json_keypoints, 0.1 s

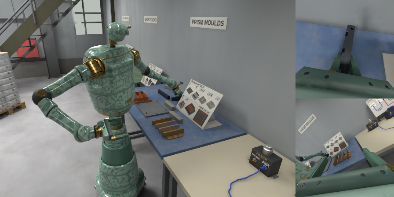R 313 -350 240, 60 80 -7, 72 -58 -39, 110. L 346 704 23, 45 39 -80, 65 -76 0, 24. Base. Camera 856 -1133 807, -41 83 -39, 90 44 0
{"right": {"points": [241.1, -445.3, 247.4, 266.6, -312.4, 264.9, 360.1, -387.1, 214.3]}, "left": {"points": [291.3, 657.4, 119.1, 359.9, 686.9, 22.6, 331.3, 720.3, 22.5]}, "base": [0.0, 0.0, 0.000]}

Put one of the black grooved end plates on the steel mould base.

{"right": {"points": [241.0, -445.4, 247.4, 266.5, -312.5, 264.9, 360.0, -387.3, 214.2]}, "left": {"points": [291.3, 657.7, 131.6, 352.3, 696.2, 35.2, 339.3, 711.4, 35.0]}, "base": [-0.1, 0.2, 0.000]}
